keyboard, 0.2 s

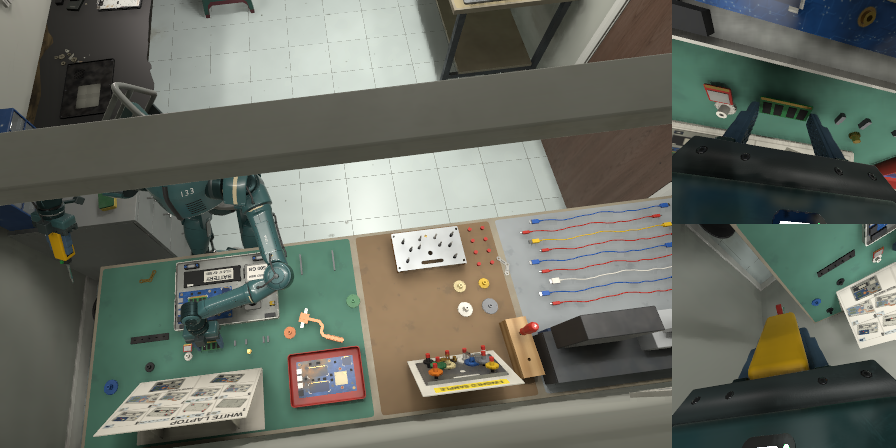R -877 1177 446, -16 81 -56, 96 0 -28, 42. L -490 1505 198, 4 94 -34, 99 0 12, 67. Base. Camera 1529, -3 92 40, 100 3 0

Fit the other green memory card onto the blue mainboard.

R> x9 L> d1 r1 w1 x5
